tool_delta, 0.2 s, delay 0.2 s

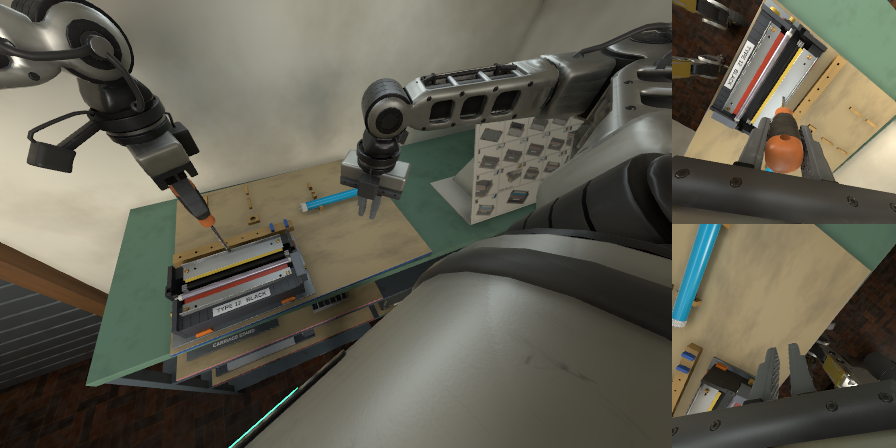R 67 350 317, -1 100 0, 93 1 -38, 13. L -236 263 260, 0 100 0, -70 0 72, 33. Base. Head -38 51. Camera 499, 0 78 63, 100 0 0

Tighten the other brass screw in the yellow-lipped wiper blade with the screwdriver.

R500500500 L465486497500500400467 B500500500
